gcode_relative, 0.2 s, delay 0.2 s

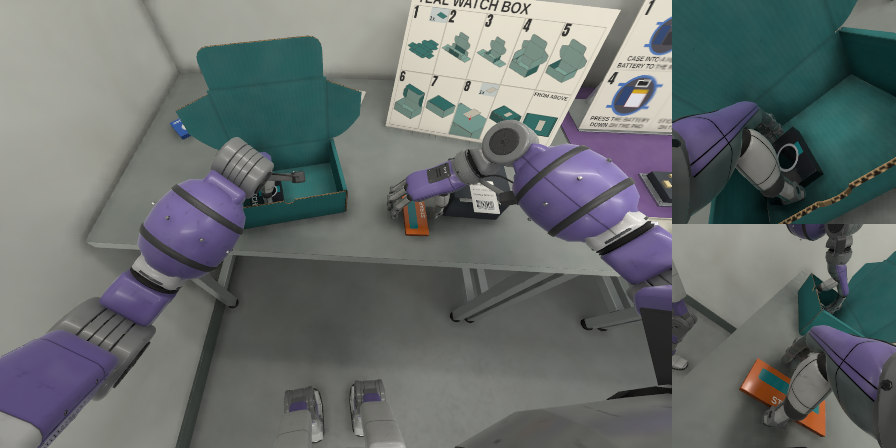R 408 -211 870, 0 3 -100, 14 99 3, 72, tips 15 3 125, 21 90 125, 4 90 126, -12 91 122. L 497 111 876, 0 7 -100, -100 -9 0, 70, tips 16 -4 125, 21 -89 125, 4 -89 125, -12 -89 122. Base. Head -6 60. Camera 103 -7 1388, 49 -5 -87, -10 -99 0

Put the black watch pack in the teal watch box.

T1 G91 G1 X0.1 Y-0.1 Z-1.0 A0.0 B0.0 C0.0 S72.0
T2 G91 G1 X0.0 Y0.0 Z-2.0 A0.0 B0.0 C0.0 S55.5
